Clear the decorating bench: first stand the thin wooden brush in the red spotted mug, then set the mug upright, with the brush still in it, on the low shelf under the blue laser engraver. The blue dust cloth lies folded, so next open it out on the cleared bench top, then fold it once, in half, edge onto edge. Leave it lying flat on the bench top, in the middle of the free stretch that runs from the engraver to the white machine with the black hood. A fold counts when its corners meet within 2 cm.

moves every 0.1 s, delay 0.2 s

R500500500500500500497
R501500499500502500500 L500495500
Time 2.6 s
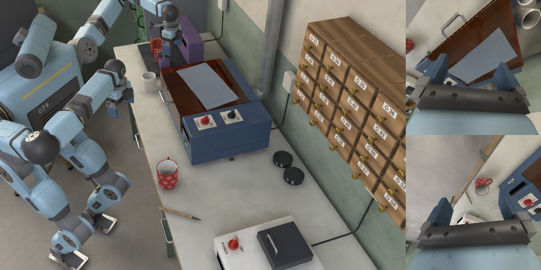C544 R422740537500600500545500589094e382701445 L465740649500600500545500590094e399700724

R503501497500505500490 L500488500
R507501493500509501500 L500476500
R510502490500514501493 L500463500
R512502488500517501500 L500455500
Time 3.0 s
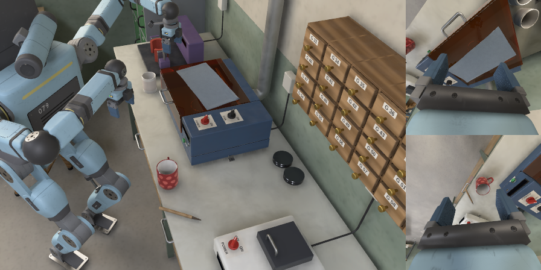C544 R423740535499600500551500586084e381701445 L465734649500600500544500590094e399699723

R513501487500518501493 L500453499
R513501487500518501500 L500452500
R513502488499517501493 L500452500
R513502488499517501500 L500453500e490466485
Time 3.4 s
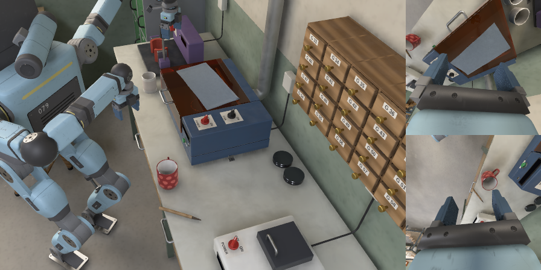C544 R429741530498600500573501569070e380701443 L465713649500600500544500590094e397688719

R513502488500518501493 L500454500e483457481
R512502488500518501500 L499461499e485465483
R512502488500517500494 L499474499
R513501489500517500500 L501487501
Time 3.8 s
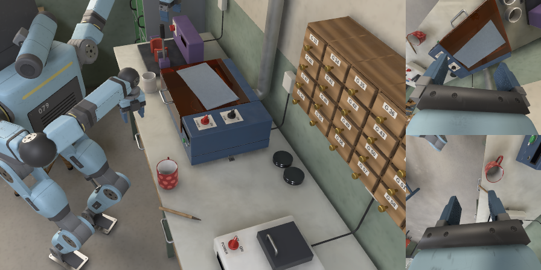C544 R435742524496600501589504546056e380701442 L465693648500600500544500590094e392673712

R514502489499518501496
R514502488499518501500
R512502488499517501500e499496501
R512501488499517501500e499496501
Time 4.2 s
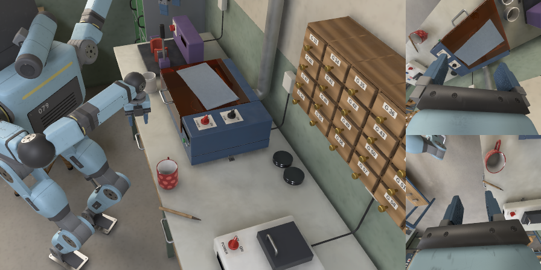C544 R441743519495600501598505521046e379701442 L465690649500600500545500590094e391671711

R513501488499517501496e500498501
R513502488500517501500e500499500
R513503488499518501500
R513502488499518501500
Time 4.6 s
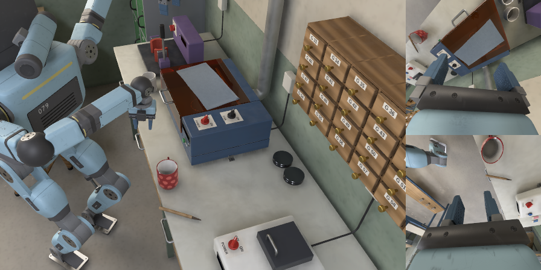C544 R447743514493600502600507494042e379700442 L465690649500600500544500590094e391671711

R513501489499517501500
R512502488499517501500
R512503488499518502500
R513502488499518502500
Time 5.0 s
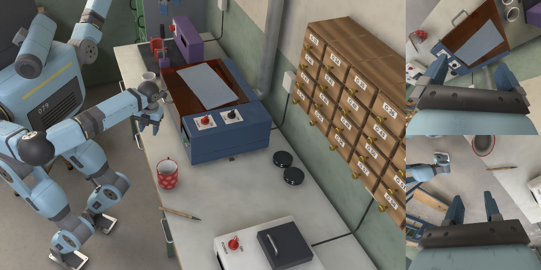C544 R452744508492600502594508467042e380700443 L465690649500600500544500590094e391671711

R513502488498517501500
R513502488498517501500
R513501488499517501500
R513502488499517501500
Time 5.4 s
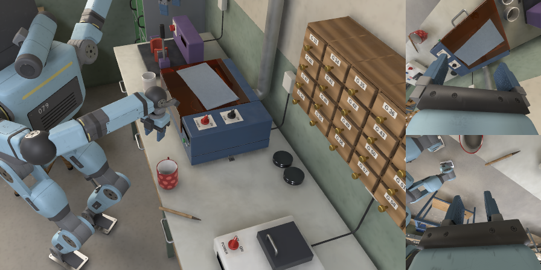C544 R458745503490599502581510442042e381700444 L465690649500600500544500590094e391671711

R512502488498518501500
R512502489498518501500
R513501489498517501500
R513502488498517502500
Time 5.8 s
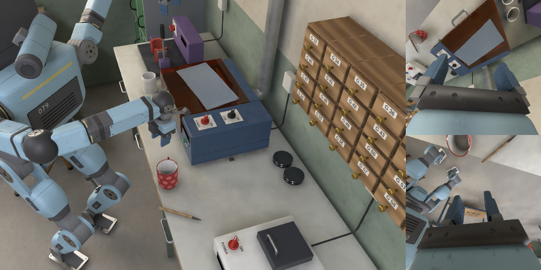C544 R464746498489599503562509422042e382701446 L465690649500600500544500590094e391671711

R513502488498517502500
R513502488498517501500
R513502488498517501500
R512502488498517501500e505499508
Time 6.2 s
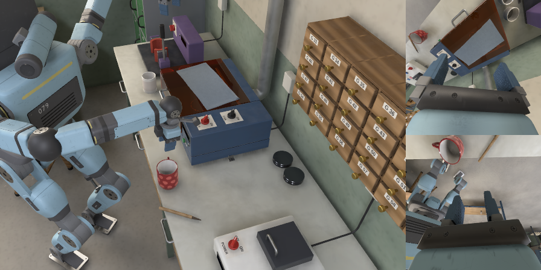C544 R470747493487599503539508408042e385702449 L465690649500600500544500590094e391671711

R512502488498518502500
R513501488498518502500
R513502488497517501500
R513502488497517501500
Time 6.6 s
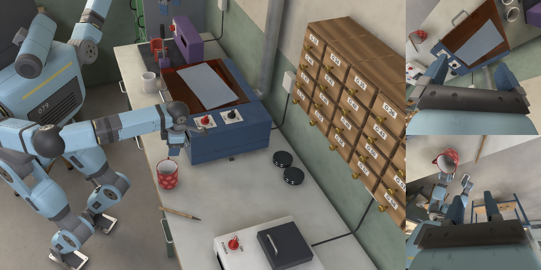C544 R476747487485599504512506401042e387702453 L465690649500600500544500590094e391671711

R513502488498517502500
R512502488498517502500
R512502489498517501500
R511501491498514501500
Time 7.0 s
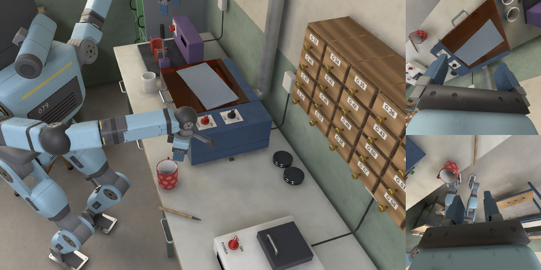C544 R481748482484599505485502401042e391705459 L465690649500600500544500590094e391671711

R508501493498510501500
R504501496499506500500
hold
R500500499500500500500
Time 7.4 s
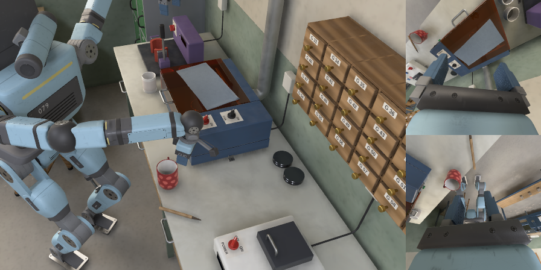C544 R485749479484598505469500405042e393707463 L465690649500600500544500590094e391671711

R500500500
hold
R500501500 L500501500
R500504500e500503500 L500504500e499504500
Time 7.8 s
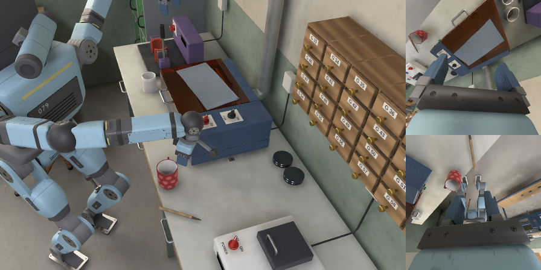C544 R485749479484598505469500405042e393707463 L465690649500600500544500590094e391671711

R500508500e500507501 L500508500e499508499
R500511500e500511501 L500511500e500512499
R500515500e500515500 L500514500e500515500
R500519500e500519500 L500518500e500518500
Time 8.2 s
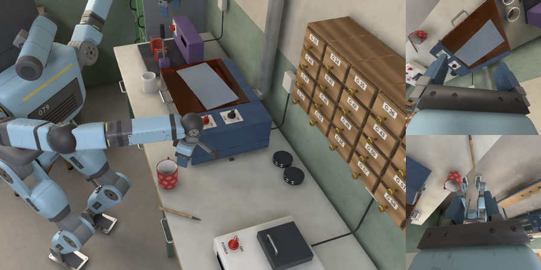C544 R485752479484599505469500405042e393710463 L465693649500600500544500590094e391674711

R500522500e500521500 L500522500e500521500
R500524500e500523499 L500525500e500523501
R500525500e500523499 L500526500e501523502
R500523500e500521500 L500523500e501521501
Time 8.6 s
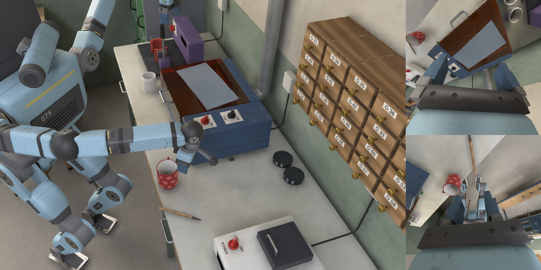C544 R485762479484599505469500405042e393719463 L465703649500600500544500590094e391683711

R500521500e500520500 L500521500e500520500
R500520500e500521500 L500520500e500520500
R500519500e500520500 L500519500e500520500
R500519500e500519500 L500519500e500520500
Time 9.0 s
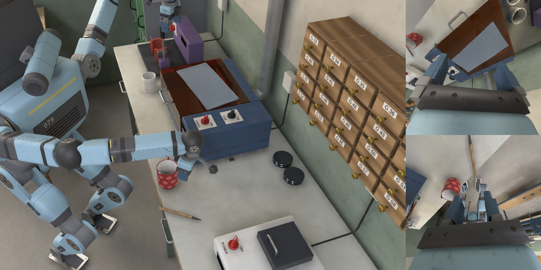C544 R485772479484599505469500405042e393729463 L465713649500600500544500590094e391693711

R500520500e500520500 L500520500e500520500
R500520500e500520500 L500520500e500520500
R500519500e500519500 L500519500e500519500
R500518500e500519500 L500518500e500519500
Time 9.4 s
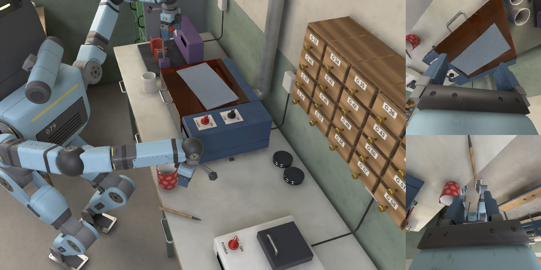C544 R485781479484598505469500405042e393738463 L465722649500600500544500590094e391702711

R500518500e500519500 L500518500e500519500
R500519500e500519500 L500519500e500519500
R500519500e500519500 L500519500e500519500
R500520500e500520500 L500520500e500520500
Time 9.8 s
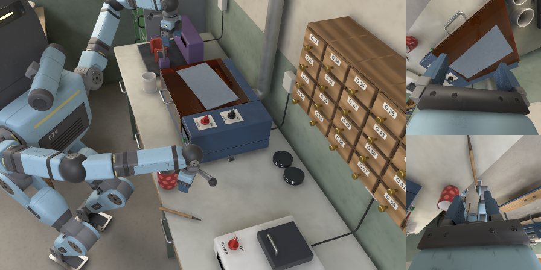C544 R485789479484598505469500405042e393746463 L465730649500600500544500590094e391710711

R500520500e500520500 L500520500e500520500
R500519500e500519500 L500519500e500519500
R500518500e500518500 L500518500e500518500
R500518500e500518500 L500518500e500518500
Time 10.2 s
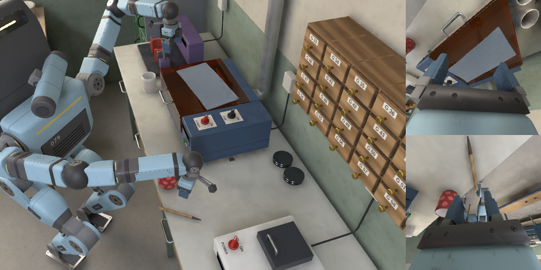C544 R485798479484598505469500405042e393755463 L465739649500600500544500590094e392719711

R500518500e500518500 L500518500e500518500
R500518500e500518500 L500518500e500518499
R500519500e500519500 L500519500e500519499
R500521500e500520500 L500521500e500520500
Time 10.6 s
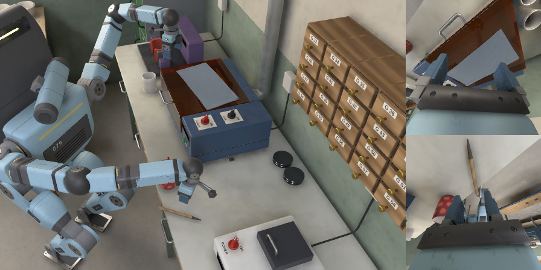C544 R485806479484598505469500405042e393763463 L465747649500600500544500590094e391727711

R500520500e500520500 L500520500e500520500
R500520500e500520500 L500520500e500520500
R500520500e500520500 L500520500e500520500
R500519500e500520500 L500519500e500520500
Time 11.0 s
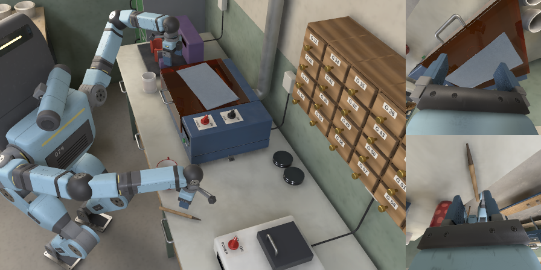C544 R485815479484598505469500405042e393772463 L465756649500600500544500590094e391736711

R500519500e500520500 L500519500e500520500
R500519500e500519500 L500519500e500520500
R500518500e500519500 L500518500e500519499
R500516500e500518501 L500516500e499518498
